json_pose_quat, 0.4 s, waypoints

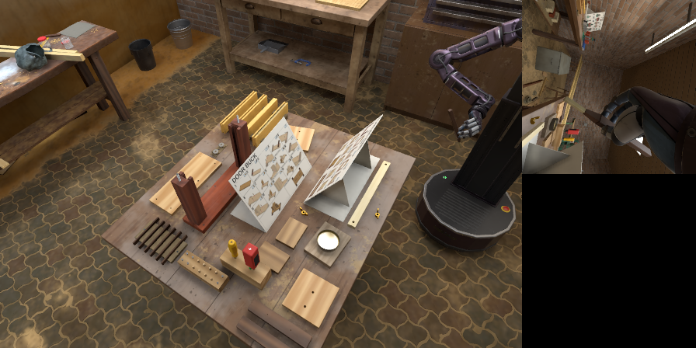R 454 -156 257, 83 -45 -34, 55 73 39, 8, tips 8 31 102, 21 49 104, 1 52 105, -8 34 48, -16 30 49. Base. Camera 1649 17 1232, -41 -49 -77, -70 71 -8
{"arm": {"position": [0.454, -0.156, 0.257], "rotation": [0.575, 0.365, 0.732, -0.018], "gripper": 0.008, "thumb": [0.008, 0.031, 0.102], "index": [0.021, 0.049, 0.104], "middle": [0.001, 0.052, 0.105], "ring": [-0.008, 0.034, 0.048], "little": [-0.016, 0.030, 0.049]}, "base": [0.000, 0.000, 0.000]}

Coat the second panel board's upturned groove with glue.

{"arm": {"position": [0.455, -0.155, 0.257], "gripper": 0.000, "thumb": [0.015, 0.060, 0.086], "index": [0.017, 0.034, 0.097], "middle": [0.004, 0.036, 0.096], "little": [-0.016, 0.031, 0.048]}, "base": [-0.002, -0.013, 0.008]}
